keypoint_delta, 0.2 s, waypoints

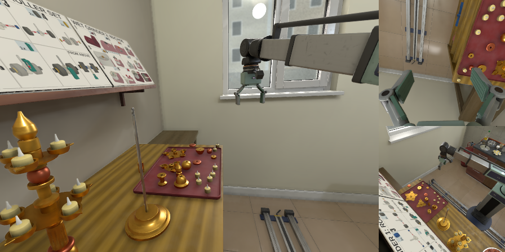R 260 108 746, 1 100 0, -100 1 -5, 96. Camera 403, -1 25 97, 100 6 0

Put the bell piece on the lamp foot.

R466507479491503466494497511
